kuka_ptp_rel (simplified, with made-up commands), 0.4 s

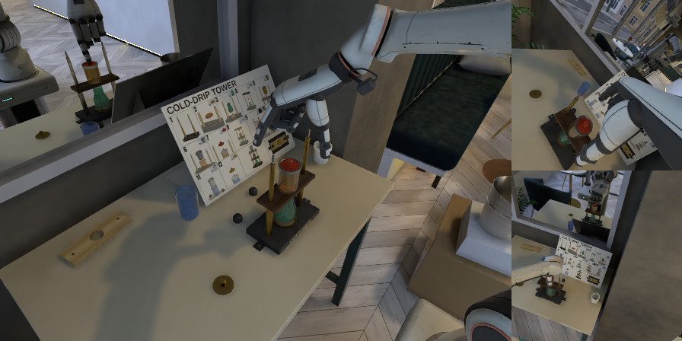R joints 30 -1 109 21 66 -91, 553 -132 258, 2 3 -100, 90 44 3, 96, tips 22 -14 176, 22 145 177, 9 62 106, -14 57 94, -30 56 85. Torso joints 396. Base. Camera 221 393 689, 49 -60 -64, -76 -65 2

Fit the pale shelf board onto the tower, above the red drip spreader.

PTP_REL {A1 -7.44, A2 4.49, A3 -7.83, A4 -2.73, A5 -2.04, A6 10.06}
GRIP(64.9)
SET_thumb({thumb_x 0.2, thumb_y 14.9, thumb_z 0.1})
SET_index({index_x 0.1, index_y -18.1, index_z 0.2})
